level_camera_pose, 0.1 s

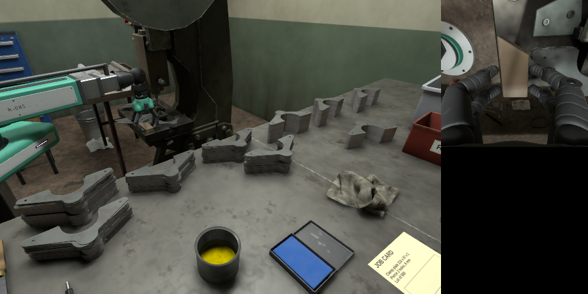R -365 531 1081, 0 100 0, 80 -1 60, 46, tips 18 -31 146, 18 31 146, -18 31 146, -18 -31 146. Camera 1220, 0 52 86, 100 1 0
R409633520500600500580499560046t500500500i500500500m500500500r500500500

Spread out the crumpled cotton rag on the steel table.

R409627520500600500580499560047t500501500r500501500
